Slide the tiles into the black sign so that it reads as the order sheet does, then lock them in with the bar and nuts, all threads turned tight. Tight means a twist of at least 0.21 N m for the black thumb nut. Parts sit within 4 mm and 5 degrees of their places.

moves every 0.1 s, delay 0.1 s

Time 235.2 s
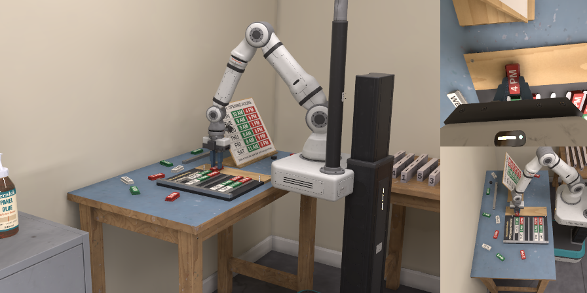C514 R496666814501600501583500444023e537526797

R496503493
R494502491
R493502489
R491502486
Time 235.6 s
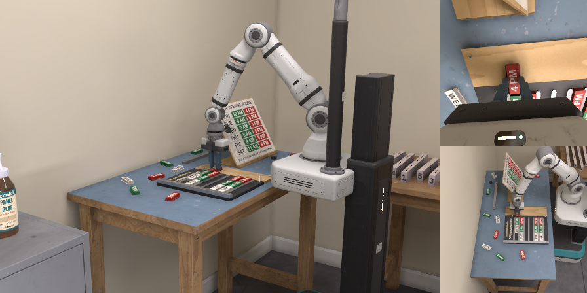C514 R494666812501600501583500444023e536527796

R489502483
R488501481499500501500
R488501480
R488501481
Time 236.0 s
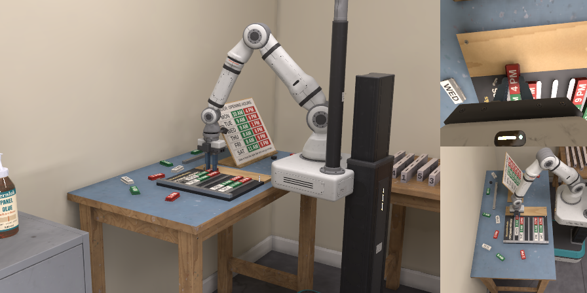C514 R490666806501600501583500444023e534527793

R488501482
R489501484
R491501487
R495501492
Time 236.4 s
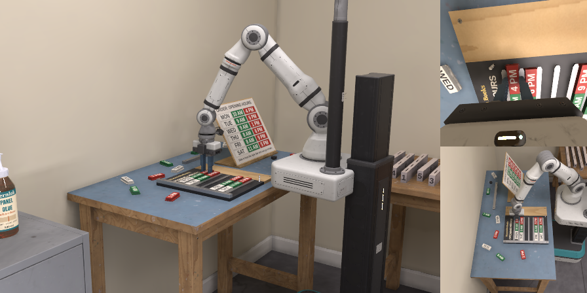C514 R485666799501600501583500444023e531529788

hold
hold
R499501498499500500510
R499501498499500500506
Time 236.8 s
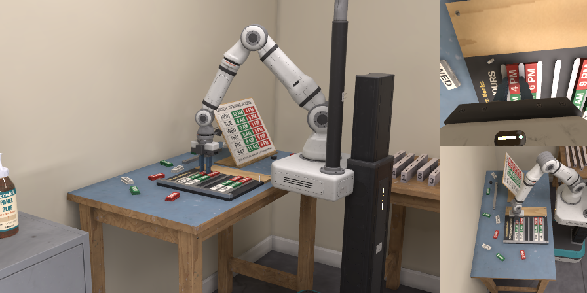C514 R484666798501600501583500444023e531529787

hold
hold
hold
hold
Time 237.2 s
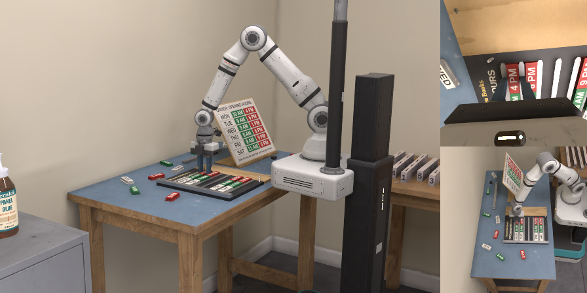C514 R484667797501600500583500444029e531529787

R500494501
R499485501
R490480509500498500500
R474483523500495500500
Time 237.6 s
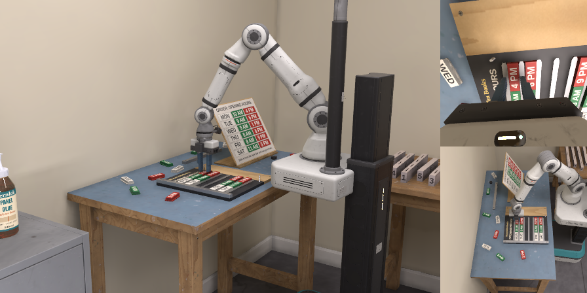C514 R483662798500600500583500444029e533527787

R458490537500493500500
R450497544500492500500
R451499542500492501500
R457500538500493501500
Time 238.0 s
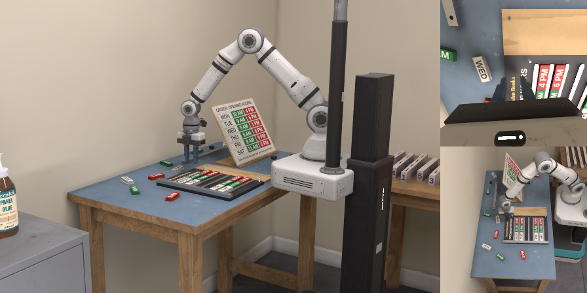C514 R467659812501600500588499452029e529532793

R466501530500494501500
R476504521500496500500
R486504512
R494502505501499501500
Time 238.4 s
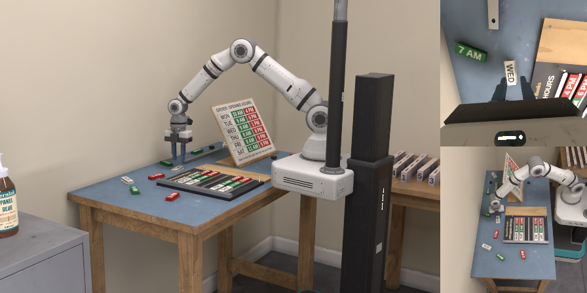C514 R455660823501600499591499459029e522542800

hold
hold
R500500499500500500500
R500501500500500500511
